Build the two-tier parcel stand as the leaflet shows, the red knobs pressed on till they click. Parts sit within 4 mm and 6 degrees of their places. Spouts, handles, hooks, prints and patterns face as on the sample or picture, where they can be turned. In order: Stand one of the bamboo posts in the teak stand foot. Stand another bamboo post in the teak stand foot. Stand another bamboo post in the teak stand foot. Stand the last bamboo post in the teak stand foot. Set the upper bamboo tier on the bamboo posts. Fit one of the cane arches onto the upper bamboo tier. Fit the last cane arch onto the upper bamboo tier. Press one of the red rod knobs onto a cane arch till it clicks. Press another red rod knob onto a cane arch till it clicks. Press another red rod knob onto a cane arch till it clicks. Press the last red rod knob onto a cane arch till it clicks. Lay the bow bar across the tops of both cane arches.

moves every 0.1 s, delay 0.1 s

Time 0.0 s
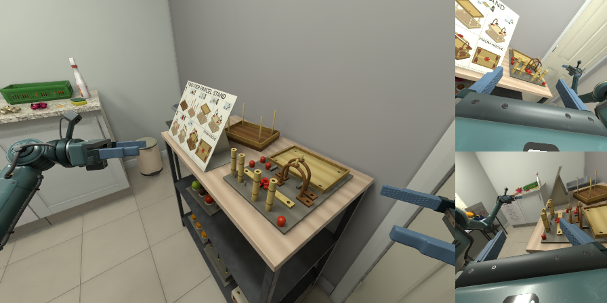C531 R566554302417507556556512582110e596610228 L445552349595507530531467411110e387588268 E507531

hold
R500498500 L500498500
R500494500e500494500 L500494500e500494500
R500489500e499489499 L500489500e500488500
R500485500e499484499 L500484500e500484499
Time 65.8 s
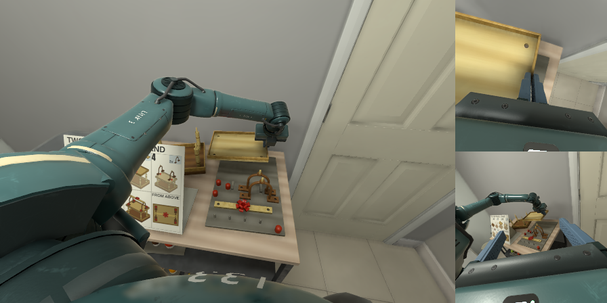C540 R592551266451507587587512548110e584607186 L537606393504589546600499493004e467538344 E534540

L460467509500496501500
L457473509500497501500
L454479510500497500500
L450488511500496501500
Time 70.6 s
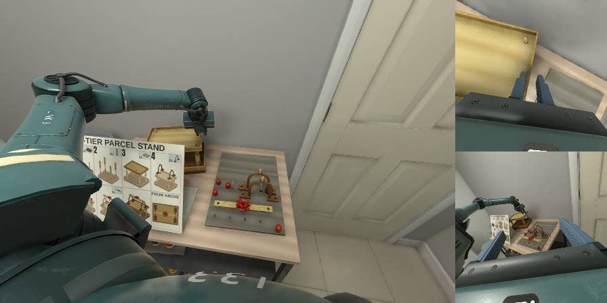C540 R592550266451507587587512548110e585607186 L472602404494589546599501511022e418535334 E534540

L538497467497516501500
L541500465497517501500e510495505
L542500463497516500500e512495506
L543499463497515500500e515495507
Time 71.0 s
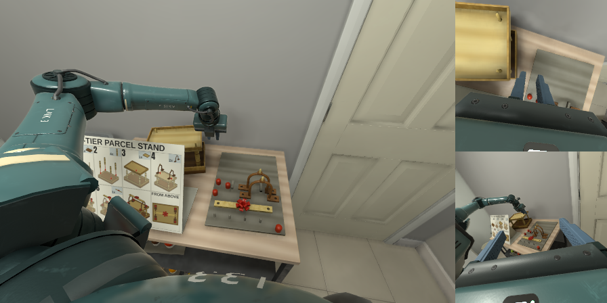C540 R592550266451507587587512548110e585607186 L487600390502590543599503490023e420534335 E534540

L542500463497516500500e519495508
L542500463498516500500
L542499462498516500500
L542500462497516500500
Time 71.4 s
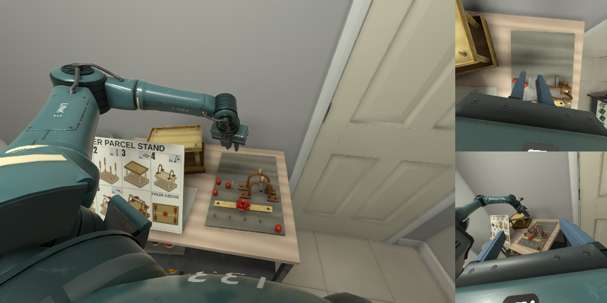C540 R592550266451507587587512548110e585607186 L506599374512591539594502466023e428532339 E534540

L538501467497514500500
L531504475498512500500e524498506
L522508485498509500500
L514513495
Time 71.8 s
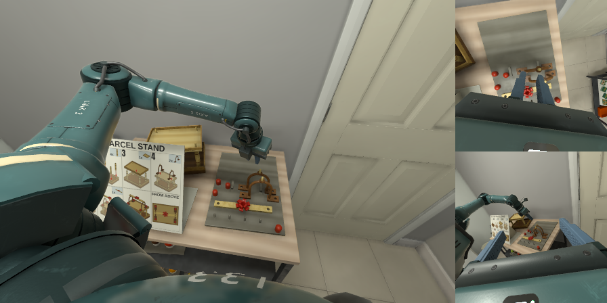C540 R592551266451507587587512548110e585607186 L523601360519593532585501447023e439532342 E534540

L508513500
hold
hold
hold
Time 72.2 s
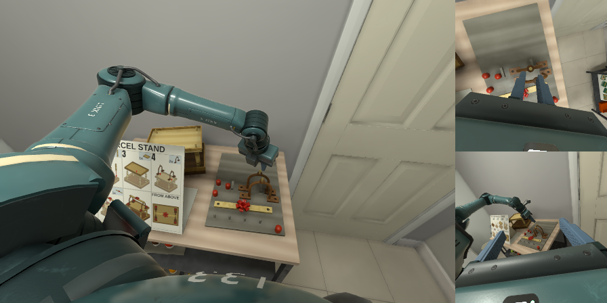C540 R592551266451507587587512548110e584607186 L527605358520593530583500444023e444534343 E534540

hold
hold
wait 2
L501507502
L503515505
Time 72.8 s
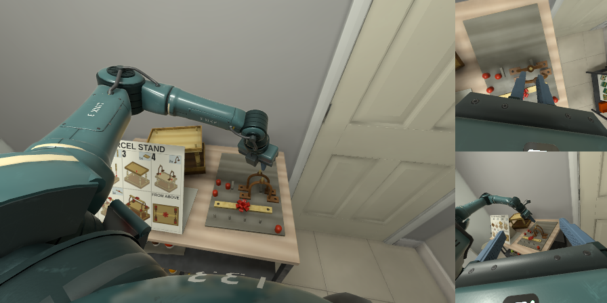C540 R592551266451507587587512548110e585607186 L527605358520593530583500444023e444534343 E534540

L504521507
L504521507
L503517505501500500500
L503512504
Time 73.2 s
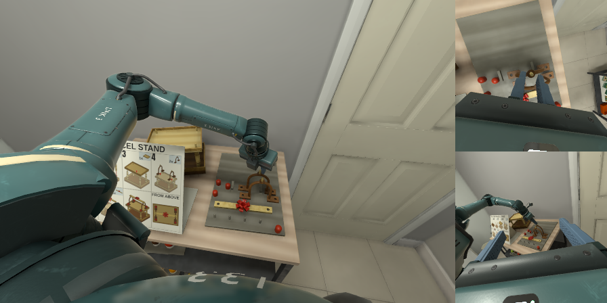C540 R592551266451507587587512548110e584607186 L528613361520593530583500444023e447538344 E534540

L502506502
hold
hold
L500500500500500500478
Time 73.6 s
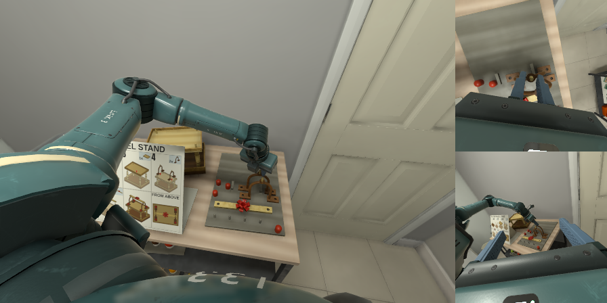C540 R592551266451507587587512548110e584607186 L529616362520593531583501444023e448540344 E534540

hold
hold
hold
hold
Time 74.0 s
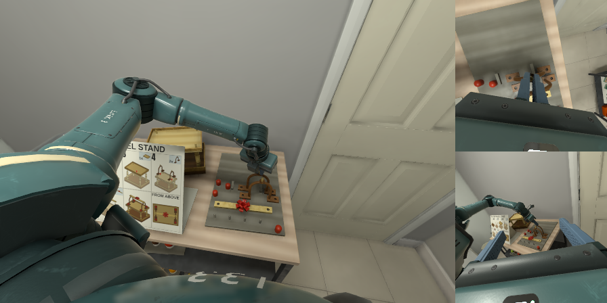C540 R592551266451507587587512548110e584607186 L529616362520593531583501444007e448540344 E534540

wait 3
L500493500
L500484500
L499474500e495485499
L496468501e492482498
